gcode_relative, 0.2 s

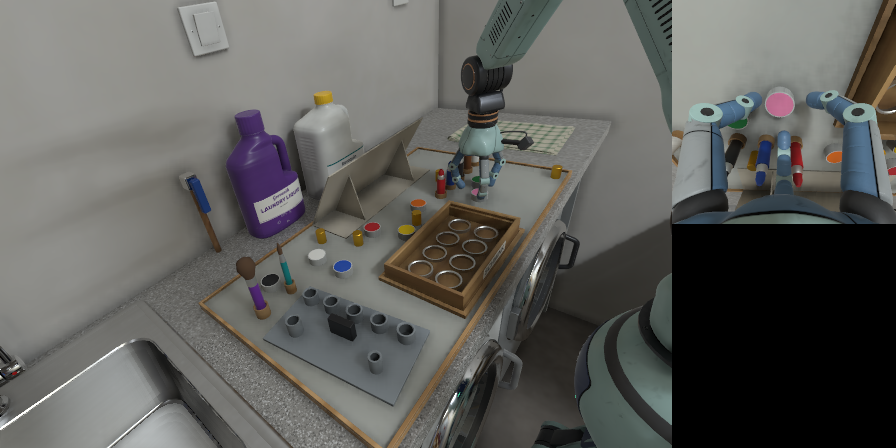R 373 -269 48, -1 0 -100, 45 89 0, 58, tips 0 -37 147, 32 18 147, -32 19 147. Base. Camera 96 469 475, 61 -58 -55, -75 -65 -15

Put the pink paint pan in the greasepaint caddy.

G91 G1 X-2.5 Y-3.6 Z-8.8 A0.0 B0.0 C0.0 S46.2
M100 (thumb) 0.0 3.1 0.0
M100 (index) -2.7 -1.1 0.0
M100 (middle) 2.7 -1.6 0.0
